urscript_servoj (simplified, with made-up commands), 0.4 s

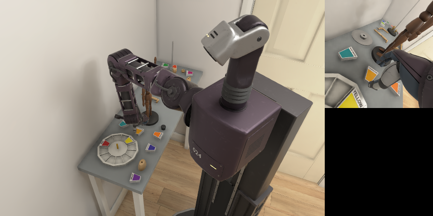R joints 40 87 -130 100 -135 46 25, 7 -515 54, 4 -9 -99, -88 -47 0, 52, tips 13 7 105, 20 72 105, 5 72 105, -9 34 55, -18 32 50. Torso joints 821. Base. Camera 493 254 1042, -46 -56 -69, -77 64 0
servoj([0.7015, 1.5161, -2.2738, 1.7496, -2.3551, 0.7998, 0.4279])
rq_move(91)
set_thumb([0.013, 0.007, 0.105])
set_index([0.020, 0.072, 0.105])
set_middle([0.005, 0.072, 0.105])
set_ring([-0.009, 0.034, 0.055])
set_little([-0.018, 0.032, 0.050])
set_torso([0.821])
set_base([0.000, 0.000, 0.0000])

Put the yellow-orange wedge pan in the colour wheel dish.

servoj([0.6979, 1.4988, -2.2768, 1.7293, -2.3401, 0.7855, 0.4321])
rq_move(90)
